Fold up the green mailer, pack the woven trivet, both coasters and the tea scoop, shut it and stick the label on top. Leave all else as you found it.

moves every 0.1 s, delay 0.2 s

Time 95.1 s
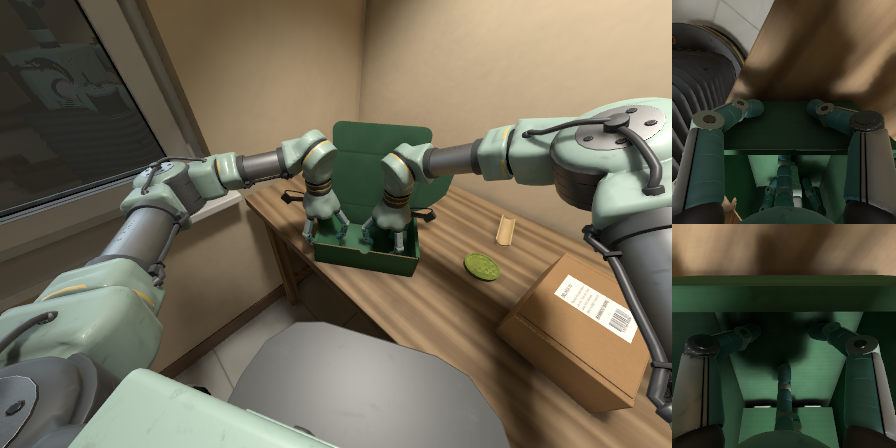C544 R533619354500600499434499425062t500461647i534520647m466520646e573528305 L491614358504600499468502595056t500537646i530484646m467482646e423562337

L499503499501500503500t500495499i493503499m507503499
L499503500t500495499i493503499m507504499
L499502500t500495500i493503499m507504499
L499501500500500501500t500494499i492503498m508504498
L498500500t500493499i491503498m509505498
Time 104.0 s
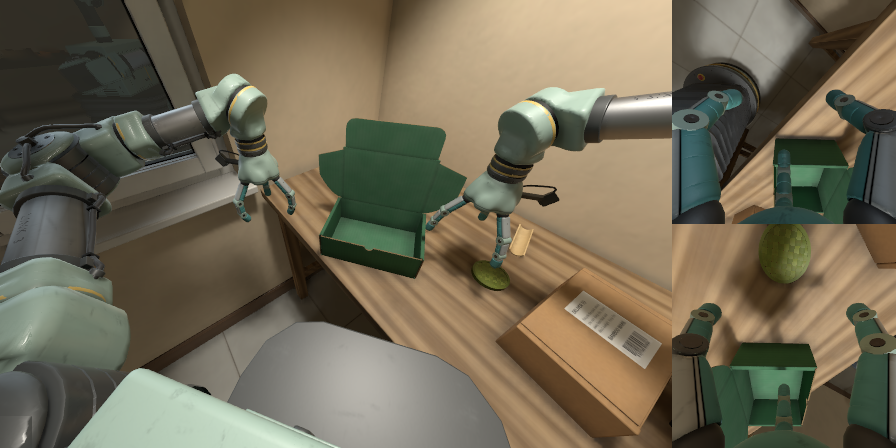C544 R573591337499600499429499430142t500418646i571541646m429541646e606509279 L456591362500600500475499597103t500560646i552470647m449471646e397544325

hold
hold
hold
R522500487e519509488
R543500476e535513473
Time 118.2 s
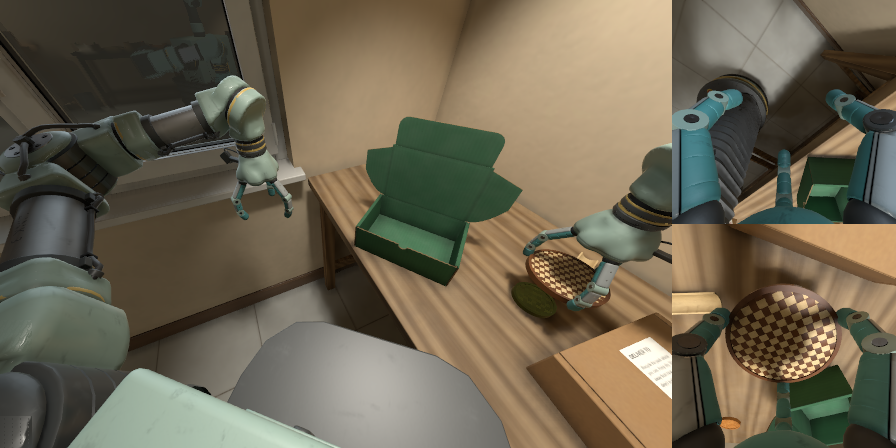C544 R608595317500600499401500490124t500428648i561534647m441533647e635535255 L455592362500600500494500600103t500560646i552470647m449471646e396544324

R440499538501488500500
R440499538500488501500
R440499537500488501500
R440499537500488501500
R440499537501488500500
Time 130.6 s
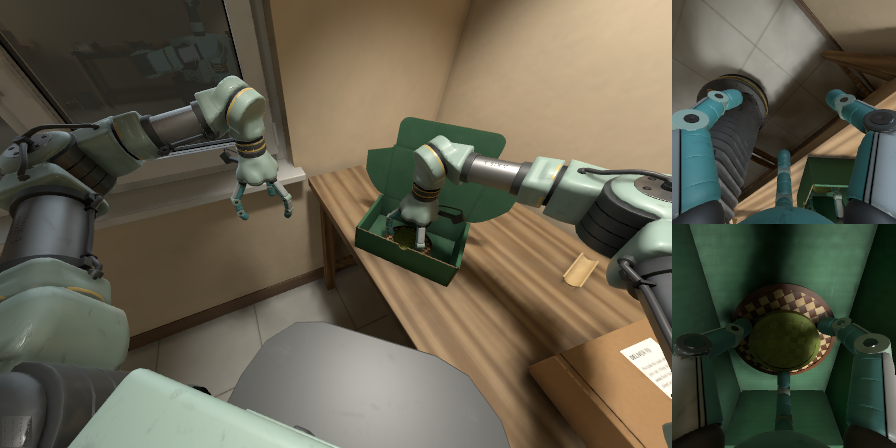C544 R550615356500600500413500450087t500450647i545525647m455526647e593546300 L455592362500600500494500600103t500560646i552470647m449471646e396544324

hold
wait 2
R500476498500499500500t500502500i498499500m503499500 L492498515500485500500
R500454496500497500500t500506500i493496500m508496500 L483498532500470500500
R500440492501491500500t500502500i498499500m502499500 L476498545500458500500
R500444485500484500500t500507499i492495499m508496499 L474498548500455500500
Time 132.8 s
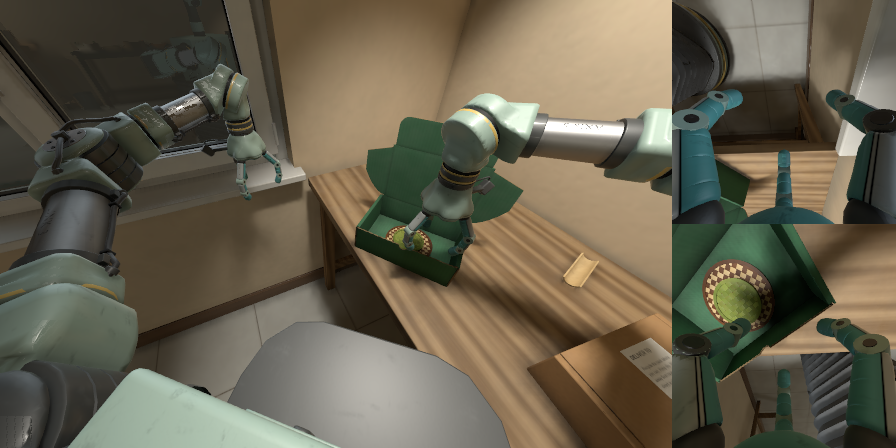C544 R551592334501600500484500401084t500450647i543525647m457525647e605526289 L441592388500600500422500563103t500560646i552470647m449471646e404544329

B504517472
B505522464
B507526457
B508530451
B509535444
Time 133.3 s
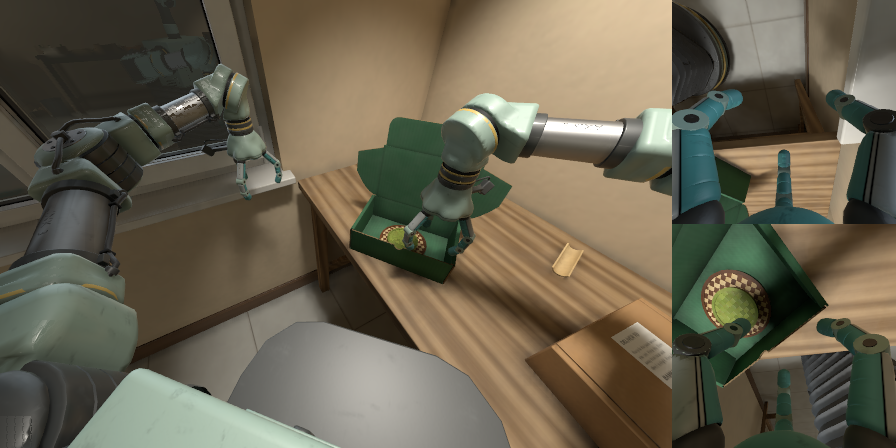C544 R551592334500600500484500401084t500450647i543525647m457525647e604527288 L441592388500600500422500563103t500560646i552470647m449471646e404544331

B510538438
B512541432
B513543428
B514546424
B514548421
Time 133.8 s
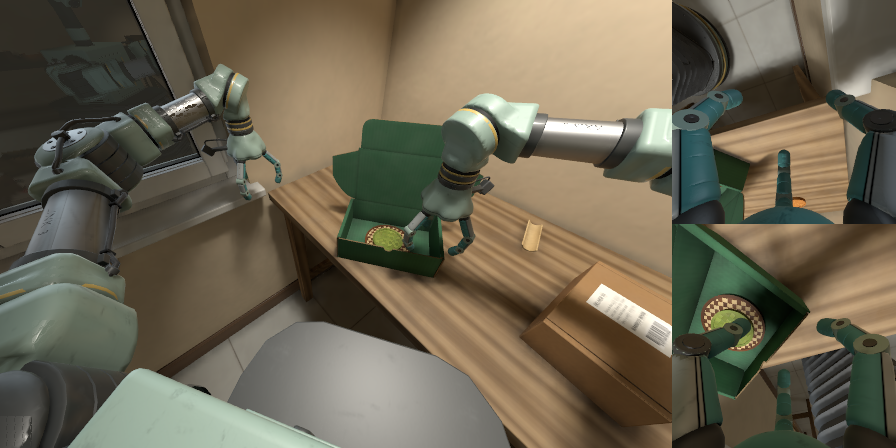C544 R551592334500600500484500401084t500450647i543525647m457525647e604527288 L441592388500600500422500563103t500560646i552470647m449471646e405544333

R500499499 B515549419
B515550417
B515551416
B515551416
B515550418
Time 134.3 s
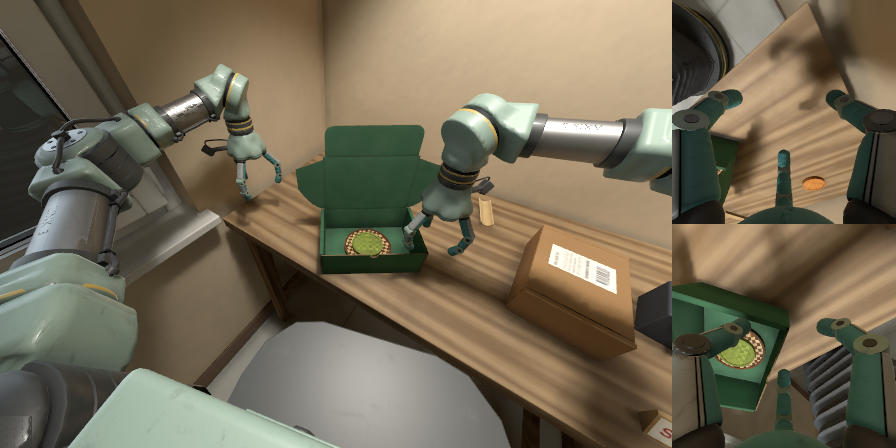C544 R551592334500600500484500401084t500450647i543525647m457525647e604527287 L441592388500600500422500563103t500560646i552470647m449471646e405544333

B515548419
B515547422
B514545425
B512543429
B511540434
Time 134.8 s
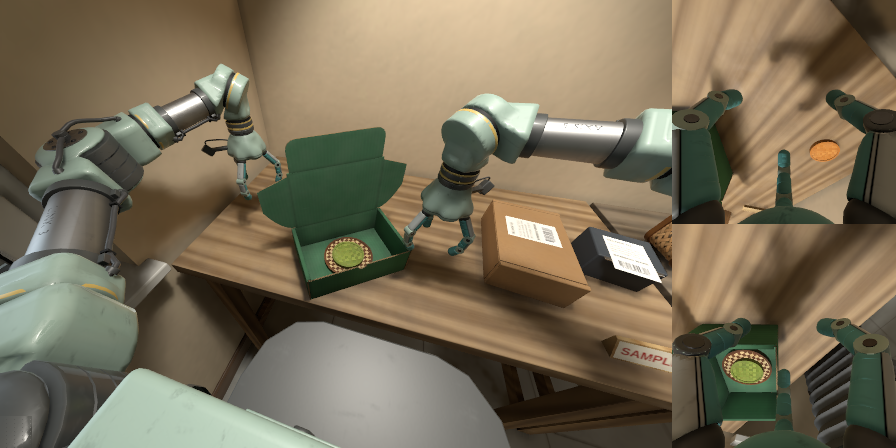C544 R551592334500600500484500401084t500450647i543525647m457525647e605527288 L442592388500600500422500563103t500560646i552470647m449471646e405544333

B510537440
B509533445
B508529452
B507525459
B505520467
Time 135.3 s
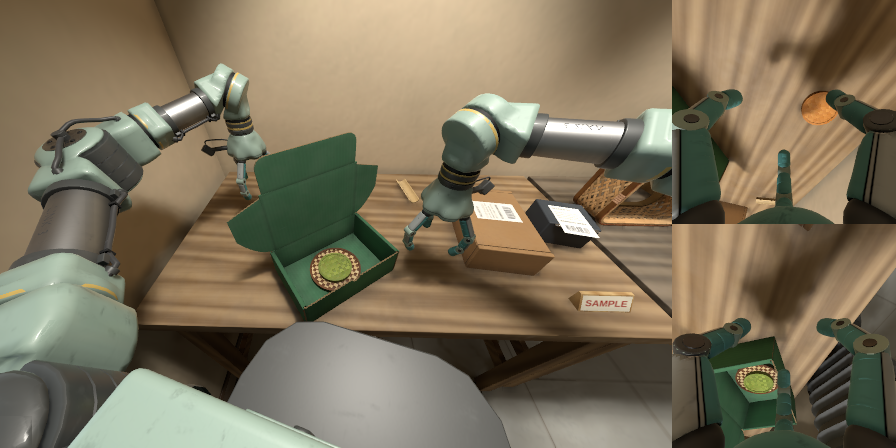C544 R551592334501600500484500401084t500450647i543525647m457525647e605527288 L442592388500600500422501563103t500560646i552470647m449471646e405544331

B504515474
B503511482
B501506491
hold
hold
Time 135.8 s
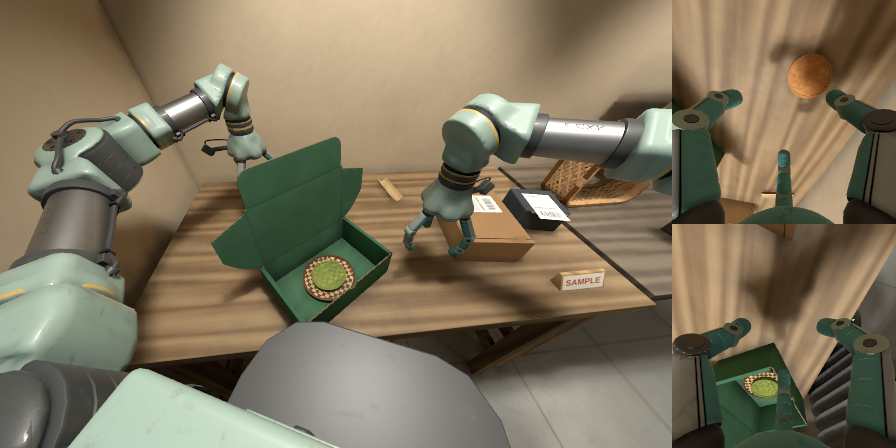C544 R551592334500600500484500401084t500450647i543525647m457525647e605526289 L442592387500600500422500563103t500560646i552470647m449471646e404544329

hold
hold
hold
hold
hold
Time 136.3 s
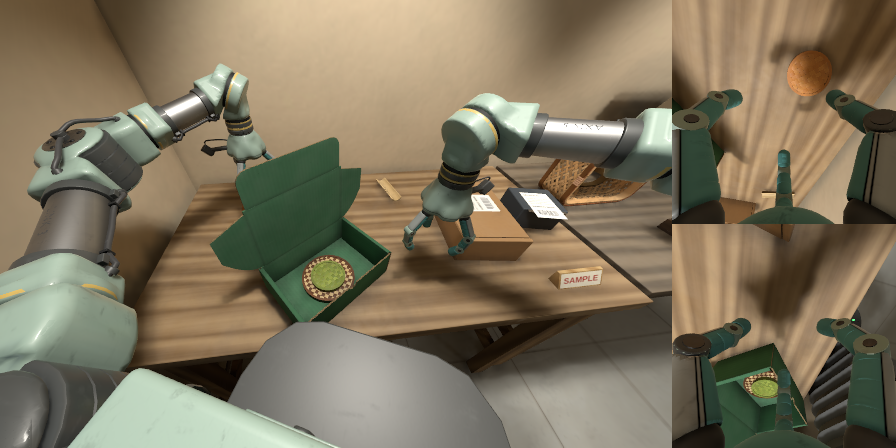C544 R551592334500600500484500401084t500450647i543525647m457525647e605526289 L441592388500600500422500563103t500560646i552470647m449471646e404544329

hold
L488512509500487500500
L476528519500474500500
L470548523500469501500
L474555519501473501500
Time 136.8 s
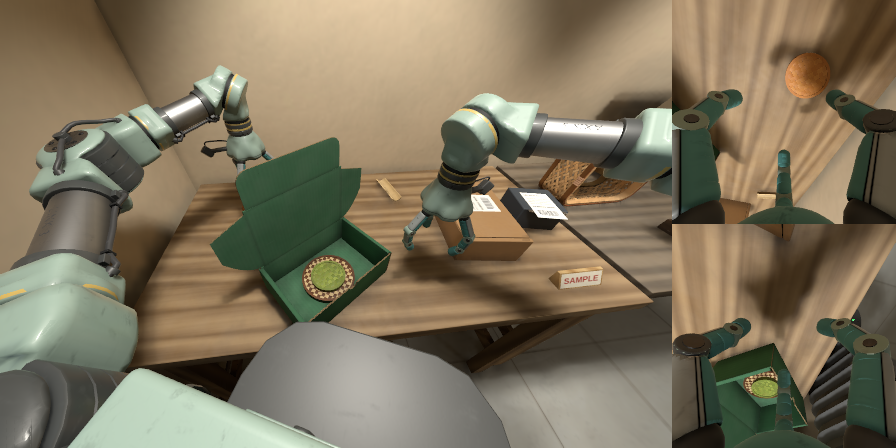C544 R551592334500600500484500401084t500450647i543525647m457525647e605526289 L438596391500600499415501553103t500560646i552470647m449471646e404546329

L484542510501483501500
L493521503
hold
hold
hold
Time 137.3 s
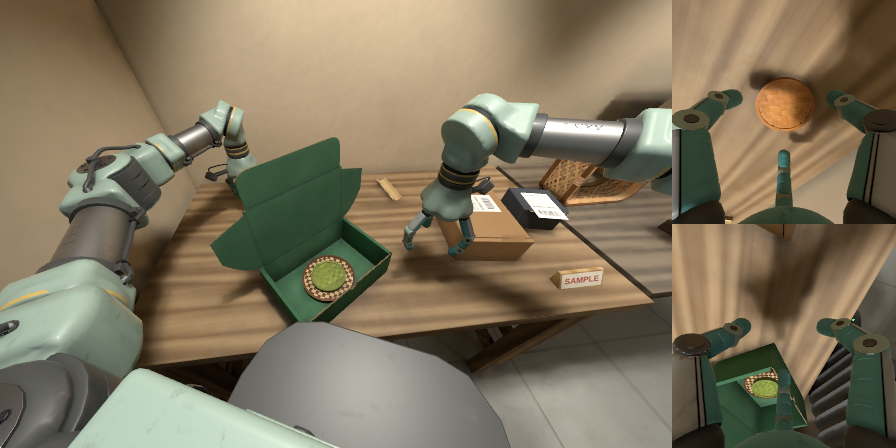C544 R551592334501600500484500401084t500450647i543525647m457525647e605526289 L431611396500600500405500530103t500560646i552470647m449471646e405555330

hold
hold
L502498499
hold
L502497498
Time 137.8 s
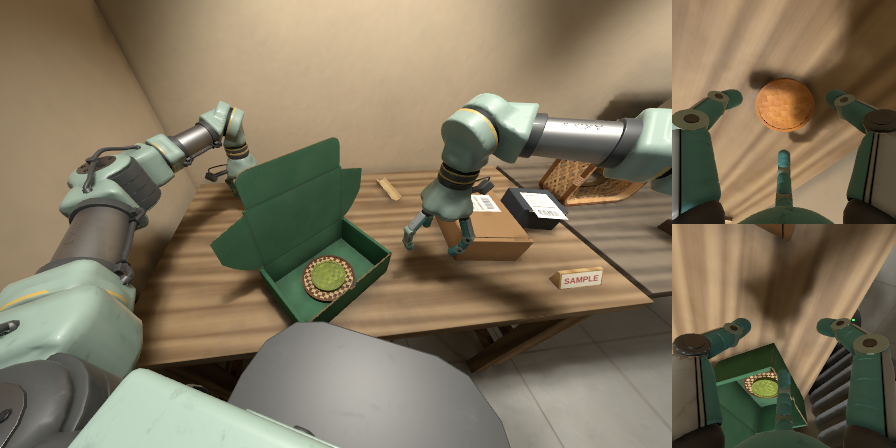C544 R551592334501600500484500401084t500450647i543525647m457525647e605526289 L431611396500600500405500530103t500560646i552470647m449471646e405555330

hold
L501498498
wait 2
L501509499
L501518499
L501523499
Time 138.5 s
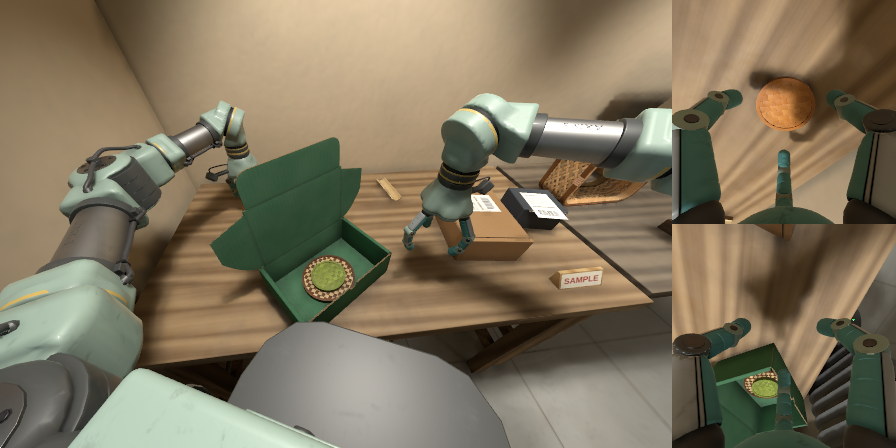C544 R551592334501600500484500401084t500450647i543525647m457525647e605526289 L431612396500600500405500530103t500560646i552470647m449471646e405556330

L501518499
L501511499
hold
hold
Lt500496500i497501500m504502500
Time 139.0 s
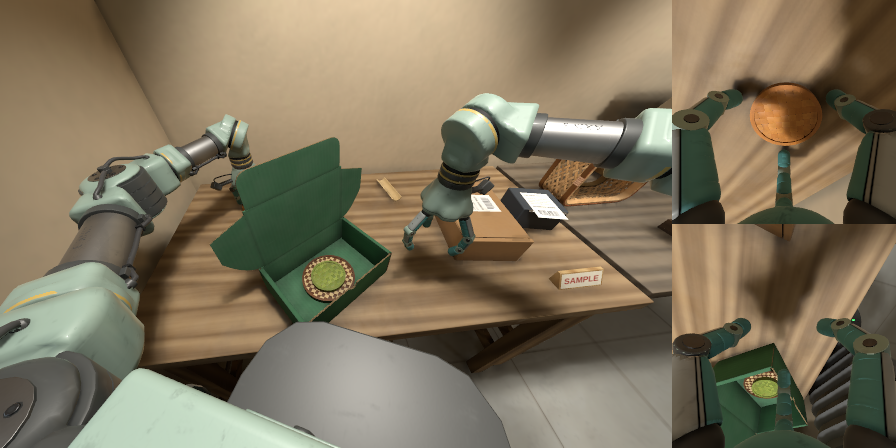C544 R551592334501600500484500401084t500450647i543525647m457525647e605526289 L432619396500600500405500530103t500560646i552470647m449471646e406560330

Lt500489500i490505500m511506500
Lt500489500
Lt500491500i490506500m511506500
Lt500495500i491505500m504503500
Lt500496500i496503500m504503500
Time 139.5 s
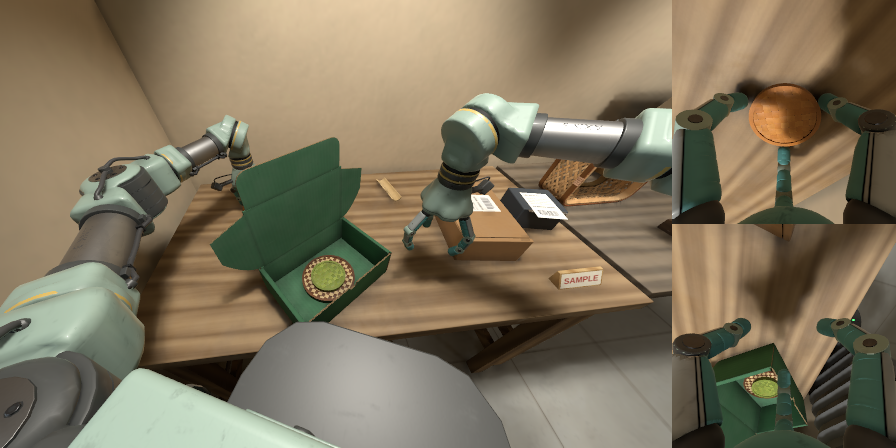C544 R551592334500600500484500401084t500450647i543525647m457525647e605526289 L432619396500600500405500530083t500549647i544474647m458476646e406560330

Lt500499500
Lt500494499i492505499m510505499
Lt500490499i486508498m515508498
Lt500489498i485509497m515509497
hold
Li486508498
Lt500490499
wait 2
R520499486500504500500 L500493499
R540499474500508500500 L500484499
R556498464500511500500 L501463498
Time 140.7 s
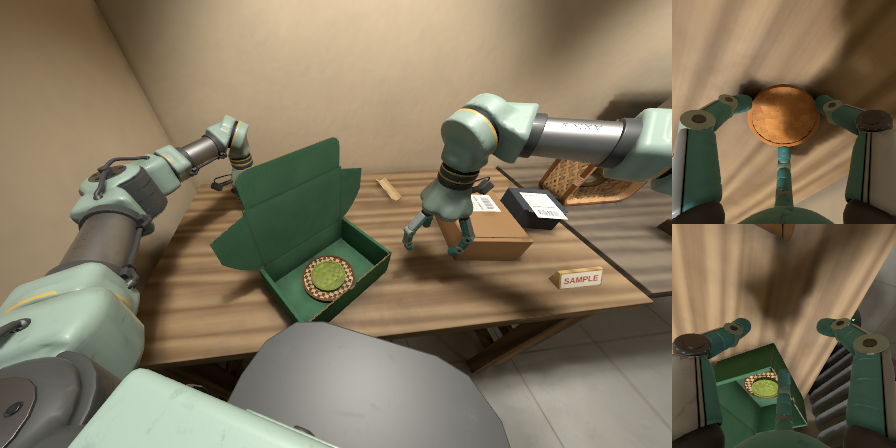C544 R551592334501600500484500401084t500450647i543525647m457525647e606526288 L432619396500600500405500530078t500547646i542476646m460477646e406560330

R559498461501511500500 L503444497500501500500
R559498460500511500500 L509434494500505500500
R558499461500511500500 L518438490500510500500
R558499462500511500500 L535457482500521500500
R558499462500511500500 L551476475500530500500
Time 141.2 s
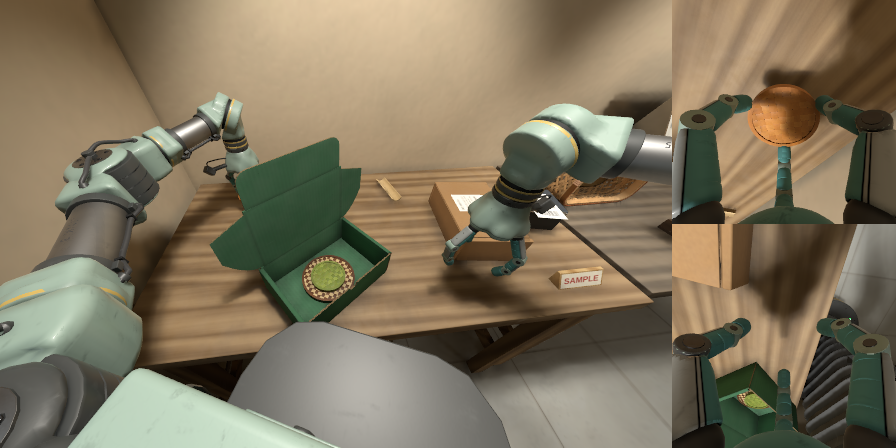C544 R574592319500600500469500405084t500450647i543525647m457525647e626528268 L433601395500600500406500533078t500548646i542476646m460477646e406548330

R558499461500511500500 L562489470500536500500
R558499461500512500500 L565494468500539500500
R558499462500512500500 L565494468500539500500
R554499464499511500500 L562495469499537500500
R537499474 L543496478499526500500
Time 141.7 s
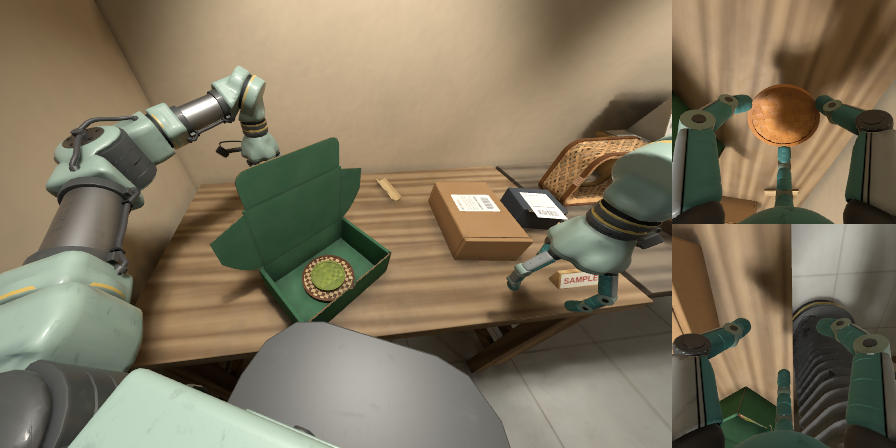C544 R599592303500600501453500412084t500450647i543525647m457525647e639533241 L456592385500600501431499572078t500548646i542476646m460477646e411544332

R518499486
R504499496500501499500 L505499497500504499500
hold
L498499499
hold
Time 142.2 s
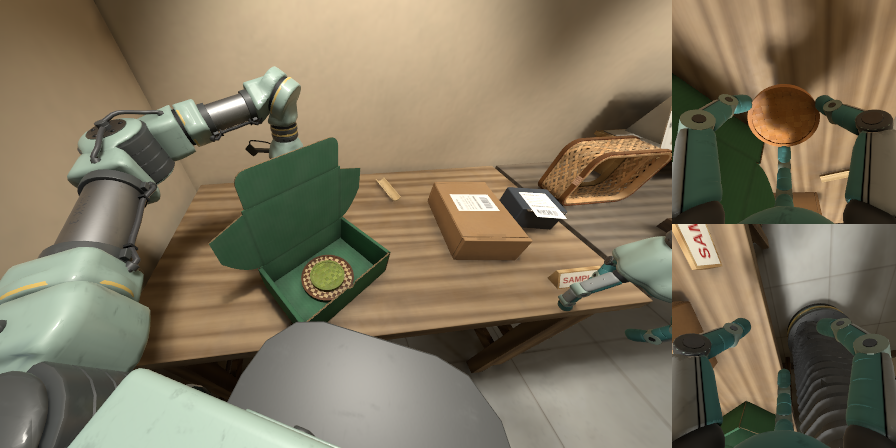C544 R612592296500600500446500416084t500450647i543525647m457525647e641535231 L470591379499600500455500589078t500548646i542476646m460477646e415543334

hold
B500498504
B499494512
B498490522
B498486531
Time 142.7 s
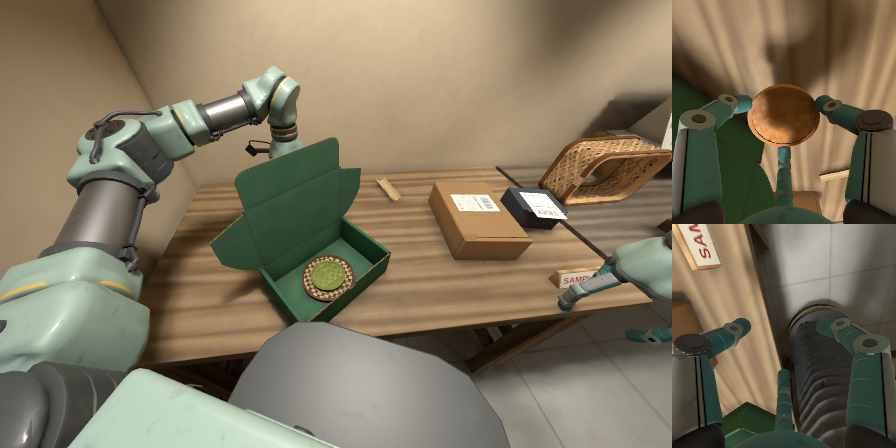C544 R612592295500600500445500416084t500450647i543525647m457525647e642535232 L470591378500600500455500589078t500548646i542476646m460477646e415543333

B498482539
B498478547
B497474554
B497471561
B497469567
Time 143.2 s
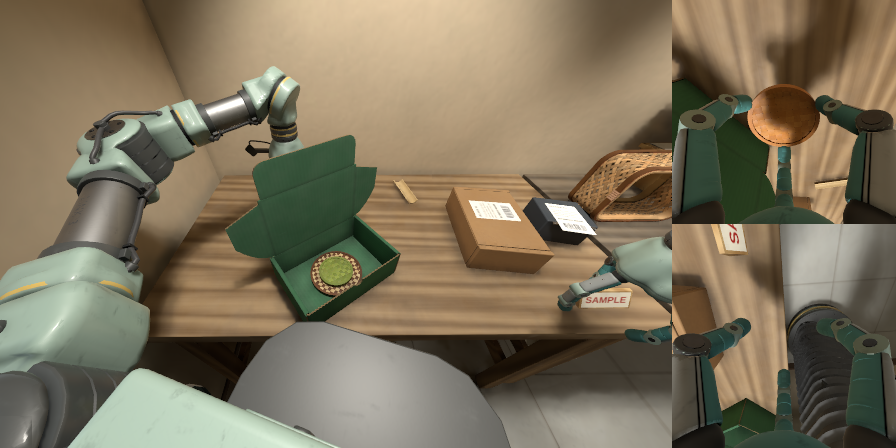C544 R612592296500600500445500416084t500450647i543525647m457525647e643535234 L470591378500600500455500589078t500548646i542476646m460477646e414543332

B497467572
B496465576
B496463579
B497462581
B497461582
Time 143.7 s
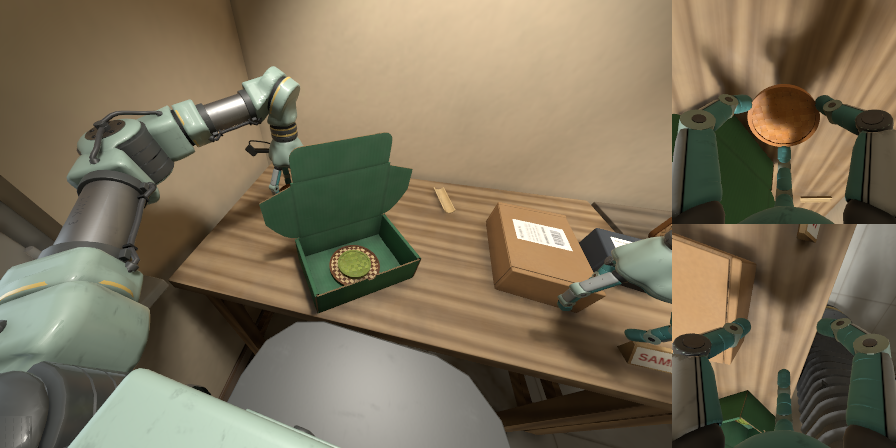C544 R612592296500600500446500416084t500450647i543525647m457525647e643535235 L470591378500600500455500589078t500548646i542476646m460477646e414543331

B497461583
B497462582
B497463581
B497464578
B497465574
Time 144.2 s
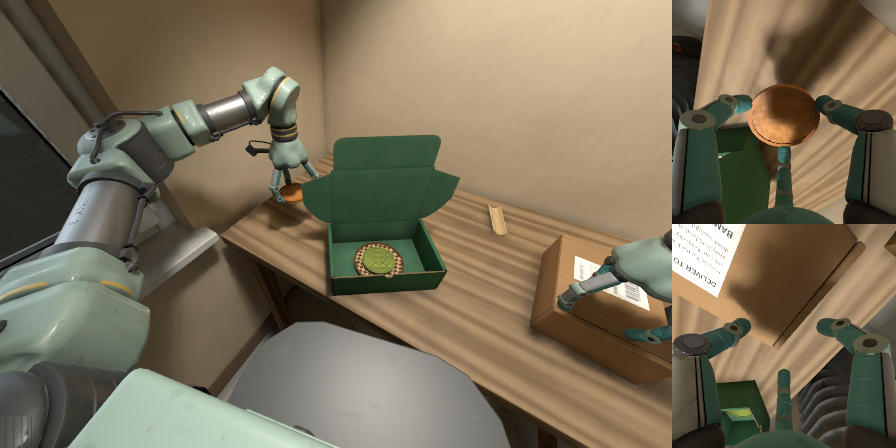C544 R611592296500600500446500416084t500450647i543525647m457525647e643535235 L469591379500600500455500589078t500548646i542476646m460477646e413543331

B497468569
B497470564
B497473558
B497476551
B497480543
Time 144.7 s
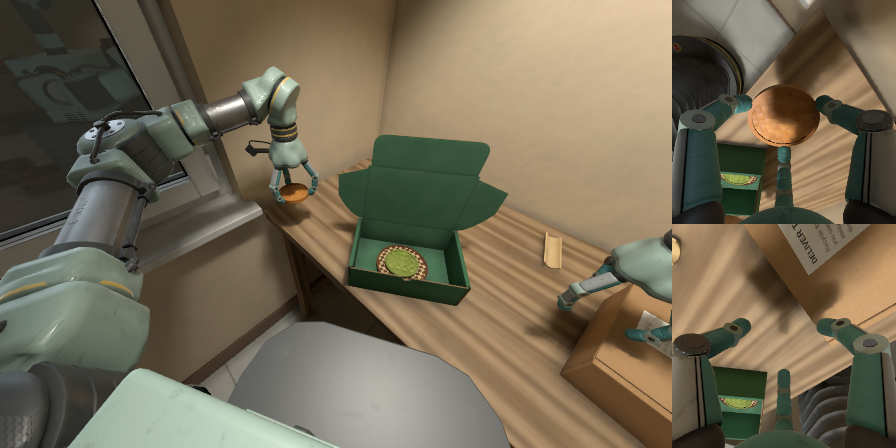C544 R611592296500600500446500416084t500450647i543525647m457525647e642535234 L469591379500600500455500589078t500548646i542476646m460477646e414543332

B498484535
B499488526
B499492517
R499498500 B499496508
hold
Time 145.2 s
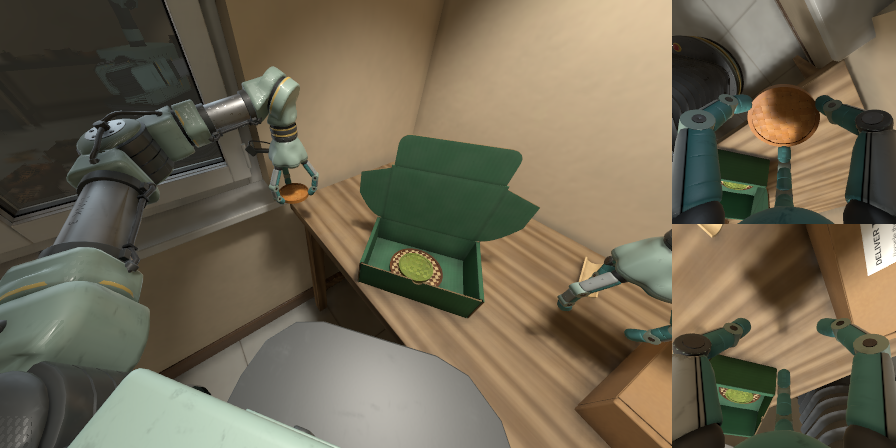C544 R611592296500600500446500416084t500450647i543525647m457525647e641535232 L469591379500600500455500589078t500548646i542476646m460477646e414543334

hold
hold
hold
hold
L516500482500502500500
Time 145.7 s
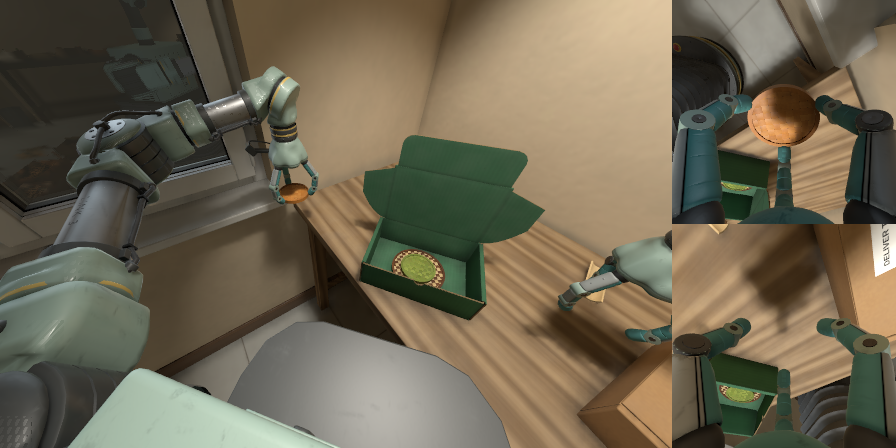C544 R612592296500600500446500416084t500450647i543525647m457525647e641535231 L469591378500600500455500589078t500548646i542476646m460477646e415543334

L532502465500505500500
L544503452500507500500
L547503449500507500500
L547502448500507500500
L547503448500507500500
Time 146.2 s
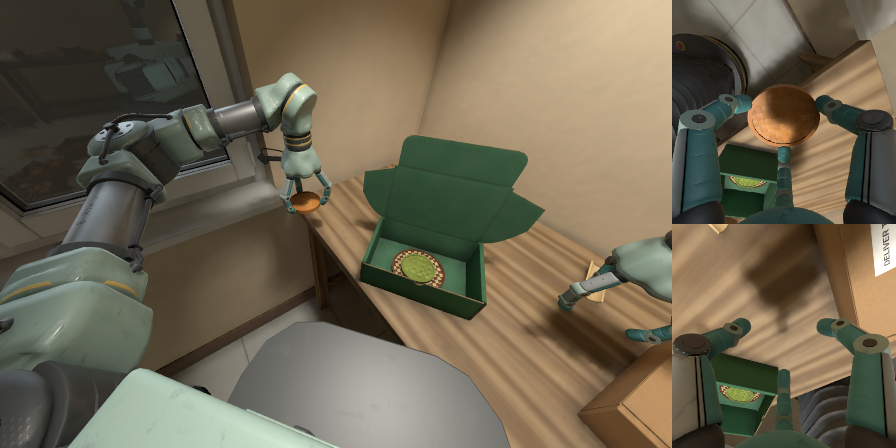C544 R612592296500600500445500416084t500450647i543525647m457525647e641535231 L482592365500600501460499592078t500548646i542476646m460477646e419544336

L548503450500507499500
L551503454499507499500
L556502463499507499500
L561502471499507500500
L564501478500507500500
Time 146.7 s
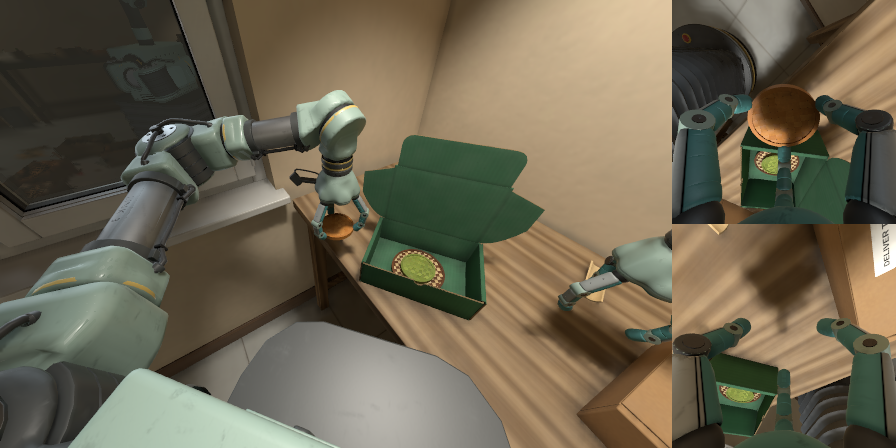C544 R612592296500600500446500416084t500450647i543525647m457525647e641535232 L504594345500600500470500596078t500548646i542476646m460477646e435547340

L566502480500507500500
L566501481500507499500e568503495
L566501481500507499500e566504491
L565501482500507499500
L562501483500507499500
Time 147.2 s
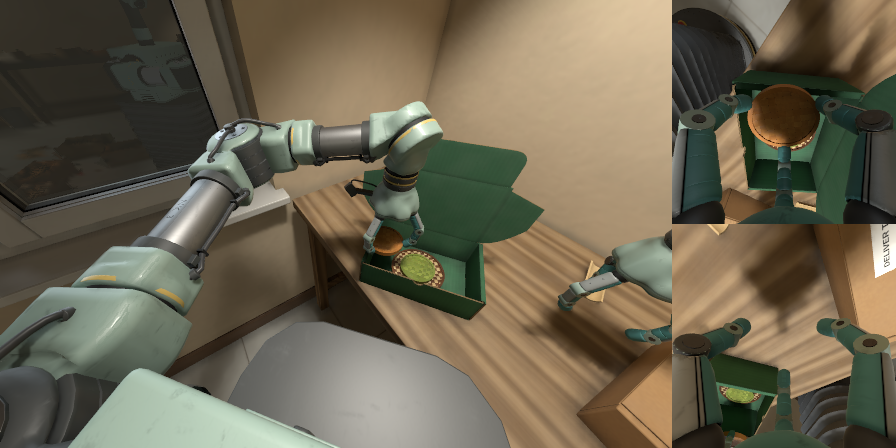C544 R611592296500600500445500416084t500450647i543525647m457525647e641535232 L533595336500600500481500598078t500548646i542476646m460477646e464547340

L543501487
hold
hold
hold
hold
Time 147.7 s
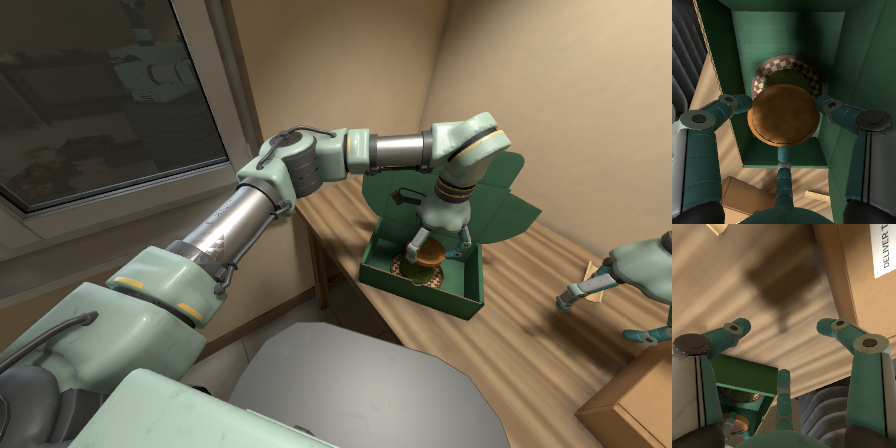C544 R611593296500600500445500416084t500450647i543525647m457525647e640535232 L550597332500600500487500599078t500548646i542476646m460477646e480547335

hold
hold
hold
L498499500
hold
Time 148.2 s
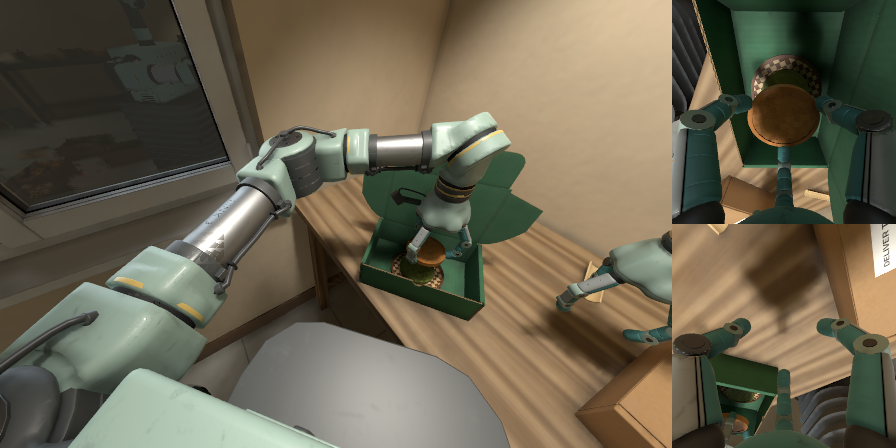C544 R611593296500600500446500416084t500450647i543525647m457525647e641535232 L550597332500600500487500599078t500548646i542476646m460477646e480547335

hold
hold
hold
L499513501i486506498
L499527503
L499538503
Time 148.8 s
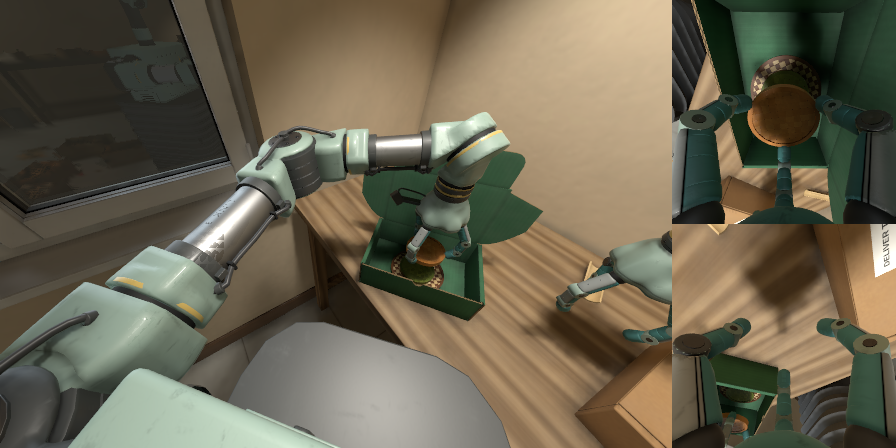C544 R611593296500600500446500416084t500450647i543525647m457525647e641535232 L550598332500600500487500599078t500548646i542476646m460477646e480548335

L499537501
L499530499
L499521499501501500500t500492499i490506499m511506498
Lt500497500i496502500m504502500
L499504499t500501500i501500500m499500500
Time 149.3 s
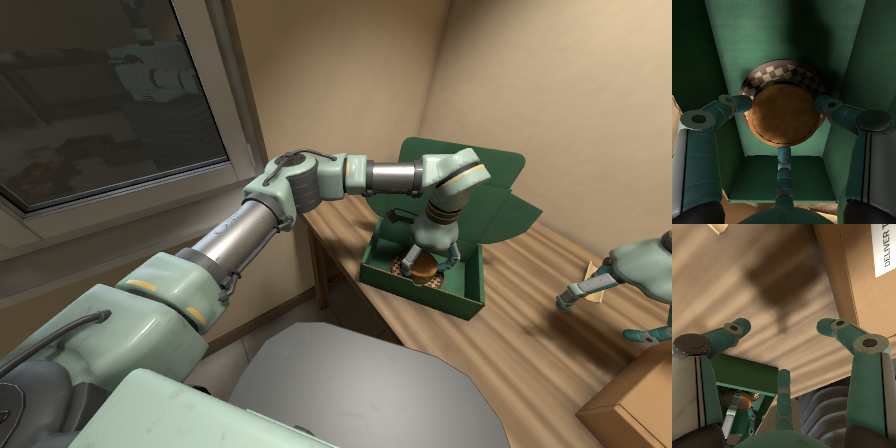C544 R611593296500600500446500416084t500450647i543525647m457525647e641535232 L550612333500600500487500599079t500547646i542476646m460478646e480558335

Lt500502500i502499500m498499500
Lt500503500i503498500m497499500
Lt500504500i503498500m497498500
Lm496497500
hold
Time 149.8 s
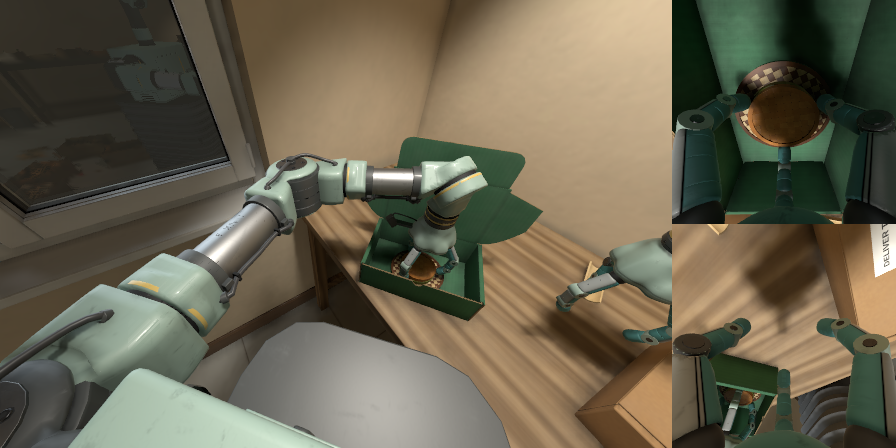C544 R611593296500600500445500416084t500450647i543525647m457525647e641535232 L550614333500600500487500599086t500551647i545474647m457476647e480558335

hold
hold
L498475498t500496500i496502500m504502500
L495454498t500493500i494503500m506503500
L485444500t500496500
L471452502t500498500i498501500m502501500e475473507
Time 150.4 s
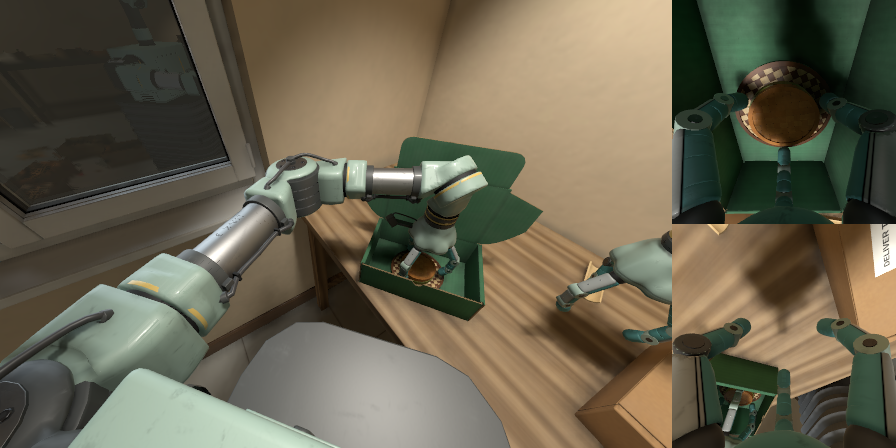C544 R611593296500600500445500416084t500450647i543525647m457525647e641535232 L550610333500600500487500599087t500551647i544474647m455474647e479554335

L454468507t500495500i496503500m504503500
R500498501500502500500 L441483511i496503500m504503500
R511499509500515500500 L434492513t500495500
R524500517500529500500 L432496513t500496499i495503499m505503499
R535501523500539500500 L432497513t500499500i499500500m501500500
